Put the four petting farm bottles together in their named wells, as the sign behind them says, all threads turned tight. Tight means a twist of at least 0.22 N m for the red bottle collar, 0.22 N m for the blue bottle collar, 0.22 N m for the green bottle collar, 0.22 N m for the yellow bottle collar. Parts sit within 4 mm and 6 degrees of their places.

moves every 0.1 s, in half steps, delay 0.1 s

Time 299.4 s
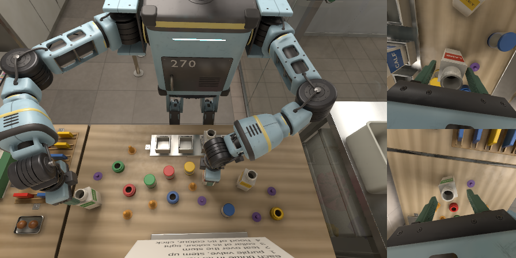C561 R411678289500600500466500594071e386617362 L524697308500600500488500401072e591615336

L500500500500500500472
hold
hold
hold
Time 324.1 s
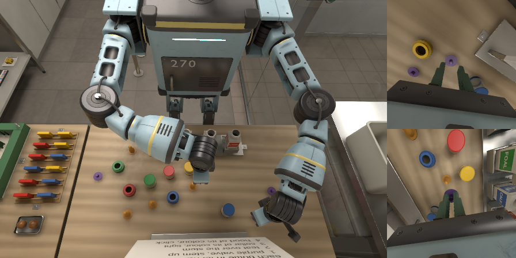C561 R513686307500600499500501600011e442623334 L569705270500600500406500467031e598628338

R476464591
R474466593
R474466593
R478468587
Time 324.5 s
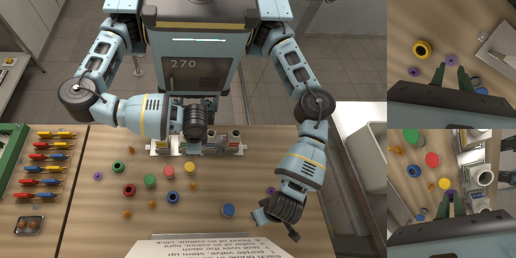C561 R507678328500600500500500600011e431617336 L569705270500600500406500467031e598628338

R482472577500500498500
R483480563
R488492545502500500500
R493502530e498494502
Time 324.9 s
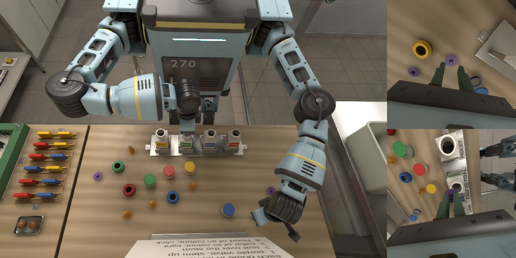C561 R502672343501600499500501600011e425614337 L569705270500600500406500467031e598628338

R497506516
R498504504
R500504500
hold
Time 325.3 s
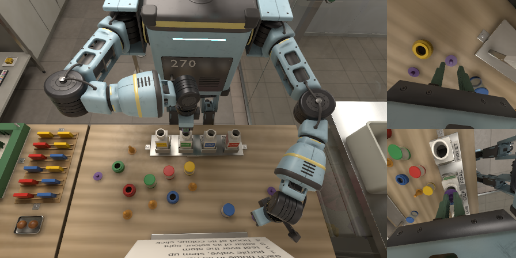C561 R502673346500600500500500600011e424613338 L569705270500600500406500467031e598628339

hold
R500516500
R500528500
R502528498
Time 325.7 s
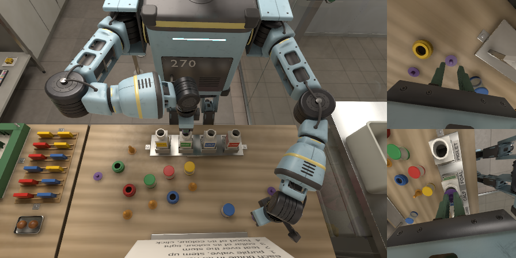C561 R502676346500600500500500600011e424614338 L569705270500600500406500467031e598628339

R502522498
R500518500
R500514502
R500508500
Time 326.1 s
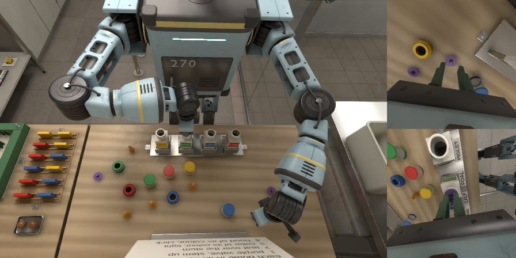C561 R502680346500600500500500600011e425617337 L569705270500600500406500467031e598628339

R500504500
hold
hold
R500504500500500500511
hold
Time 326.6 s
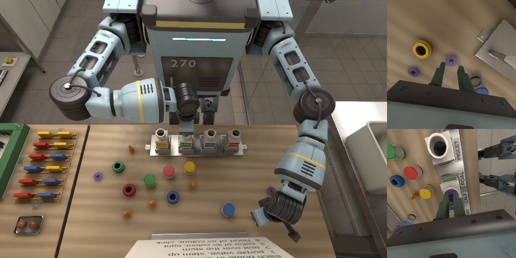C561 R502681346500600500500500600011e425617337 L569705270500600500406500467031e598628339

hold
hold
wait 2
R500484500 L500514500
R498464500500500500508 L500528500
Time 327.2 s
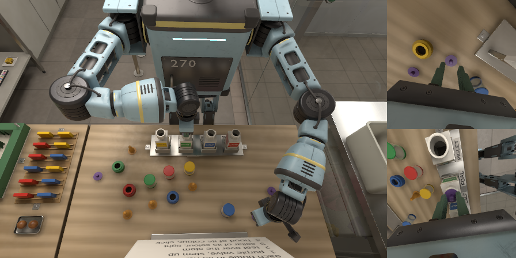C561 R502681346500600500500500600022e425617337 L569705270500600500406500467031e598628339

R488456497 L500534500
R474462491 L500532502e488512499
R449480482 L500526502
R429500475 L500514500500500500478
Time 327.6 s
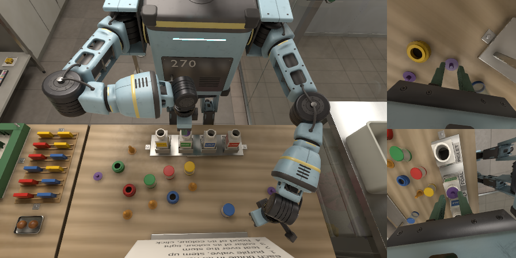C561 R499672345500600500500500600030e421613339 L569712271500600500406500467031e596631338

R415516472 L500510500
R406524468
R402528467e418510552
R402530467500500502500e424508554
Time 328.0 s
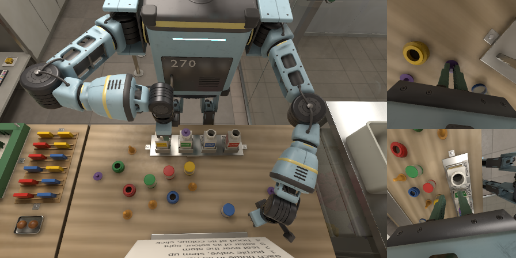C561 R481675338501600500500500600030e404615347 L569714270500600500406500466011e595632338

R404528468e432512555
R404526468e439512559 L500496500500498500500
R402528467e445510559 L500480502500496500500
R404528466 L496458508500492500500
